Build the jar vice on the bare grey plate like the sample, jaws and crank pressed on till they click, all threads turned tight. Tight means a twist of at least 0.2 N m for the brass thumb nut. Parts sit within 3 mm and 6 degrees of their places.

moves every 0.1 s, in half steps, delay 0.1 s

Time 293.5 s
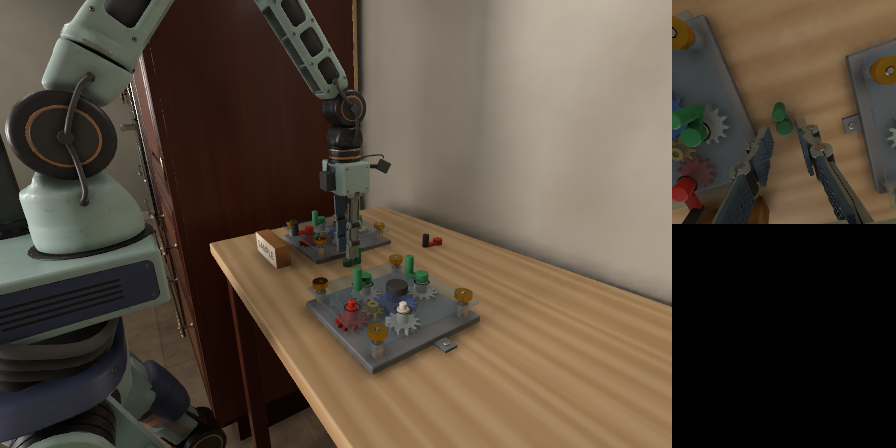C519 R504571424500600501545501411031e455431398

R500526500
R500512500
hold
hold
R500500500500500500481
hold
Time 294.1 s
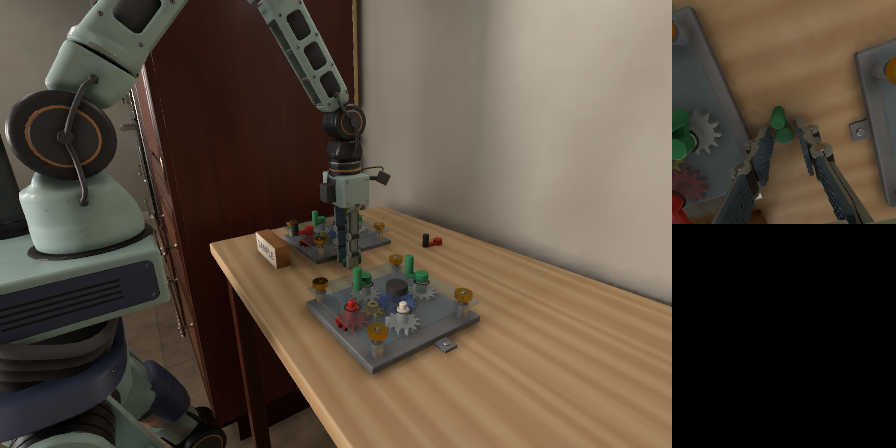C519 R504576424500600501545501410031e459435400

hold
hold
hold
hold
hold
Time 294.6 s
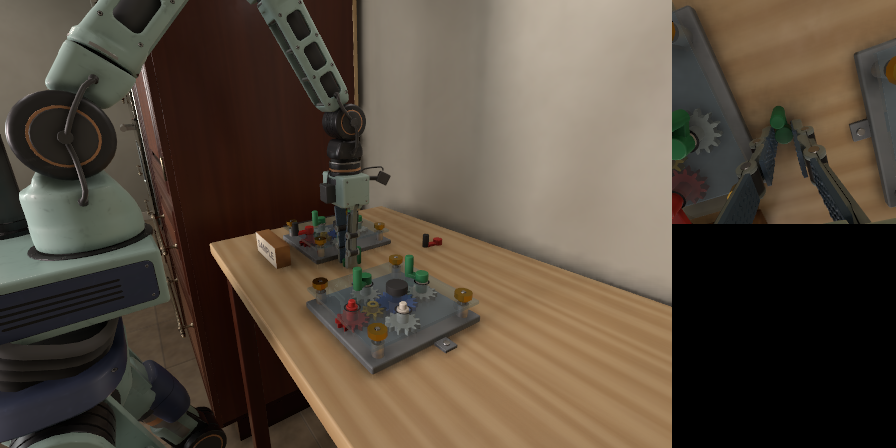C519 R504576424500600501545501410021e459435400

hold
R500484500
R500464500500502500500
R502442492500506500500
R506430480500508500500
R517436446500512500500
